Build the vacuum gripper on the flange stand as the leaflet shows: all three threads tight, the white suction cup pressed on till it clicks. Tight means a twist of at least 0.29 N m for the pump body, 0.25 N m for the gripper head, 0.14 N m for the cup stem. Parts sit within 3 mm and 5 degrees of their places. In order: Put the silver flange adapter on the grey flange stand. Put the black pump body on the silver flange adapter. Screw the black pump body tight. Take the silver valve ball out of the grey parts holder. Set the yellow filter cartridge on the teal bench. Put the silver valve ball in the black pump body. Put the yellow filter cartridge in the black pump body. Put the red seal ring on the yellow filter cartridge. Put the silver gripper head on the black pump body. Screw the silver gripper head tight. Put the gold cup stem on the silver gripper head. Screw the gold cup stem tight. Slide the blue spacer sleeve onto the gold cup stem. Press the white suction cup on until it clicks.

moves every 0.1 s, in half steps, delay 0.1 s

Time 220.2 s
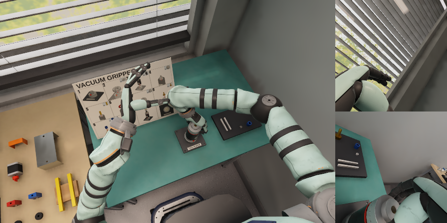C564 R539700328500600500585500447050t513506605i518568605m503569605e583637317 L498603316587488549550531419081t513510603i518411604m503411605e448676240

R502496498500532502500
R502498498500556500500t501514499i500491499
R500498496500582500500
R500496496500596500500
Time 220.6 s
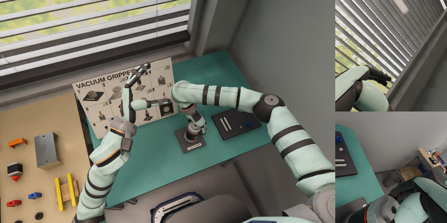C564 R539700328500600500563500423049t512506605i518568605m503568605e585636317 L498603316587488548550531419081t513510603i518411604m503411605e448676240

R500496498500600500500
R502498498500600500500
R502496498500600502500e576502504
R500496500500600502500
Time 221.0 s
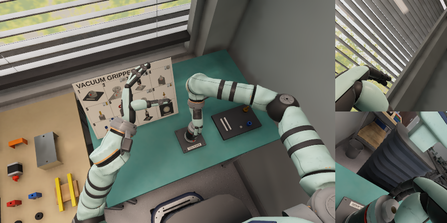C564 R539700327501600500491500400049t512506605i518568605m503569605e597638318 L498603316587488548550531419081t513510603i518411604m503411605e448676240

R500498500500600500500
R502498500500600500500
R502498500502600502500e580484488
R502498502502600502500
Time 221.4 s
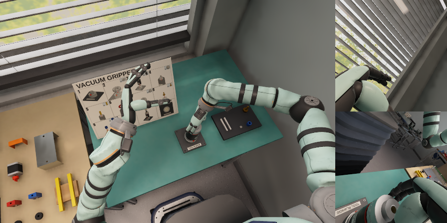C564 R539700327502600500424501435049t513507605i518568605m503569605e615638317 L498603316587488548550531419081t513510603i518411604m503411605e448676240

R502498502502600500500
R504498502502594500500
R504498500500586502500
R504498498500582502500e520512491
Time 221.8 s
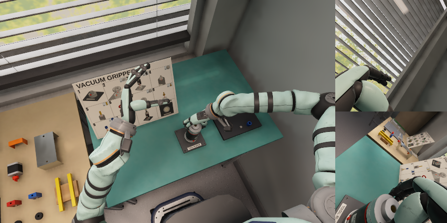C564 R538700327502600499400502504049t514507605i518569605m503569605e626629315 L498603316587488548550532419081t513510603i518411604m503411605e448676240

R504498498500588500500
R504498500502596500500
R504498500504600500500
R504498500504602500500t499512499i499489499
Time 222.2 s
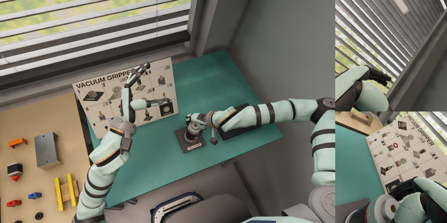C564 R538700328500600498426502567049t514507605i518569605m503569605e628635313 L498603316587488548550531419081t513510603i518411604m503411605e448676240

R502498500502602500500
R504498500502598498500
R504498500502586498500
R504496498502568498500e436502509
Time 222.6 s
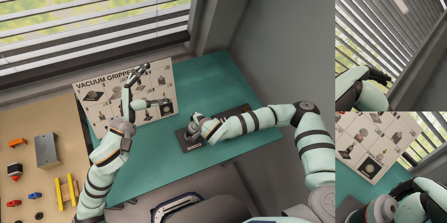C564 R538700328498600499492501600049t514507605i518568605m503569605e616643315 L498603316587488549550531419081t513510603i518411604m503411605e448676240

R504496498502538498500
hold
hold
R504496496500500498500
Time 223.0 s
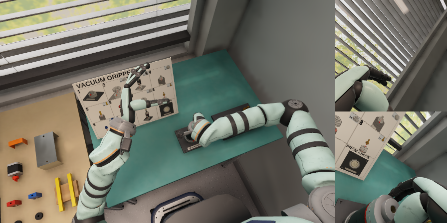C564 R538700328499600500517500599049t514506605i518568605m503568605e608644316 L498603316587488548550531419081t513510603i518411604m503411605e448676240

Rt498514499i499491499m501494499
hold
Rt498510499i499493499m500495499
R504496498500496500500t500503500i500498500m500498500
R504496498500492500500t500499500i500501500m499500500
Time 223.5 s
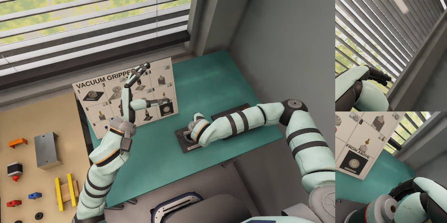C564 R538700328499600500517500599050t514506605i518568605m504569605e607643317 L498603316587488549550531419081t513510603i518411604m503411605e448676240

R502496496500478500500t500499500i500501500m500501500
R502498496500458500500t499498500i500502500m500502500
R502498496500432500500t499498500i500502500m500503500
R500498498500410500500t500497500i500503500m500504500
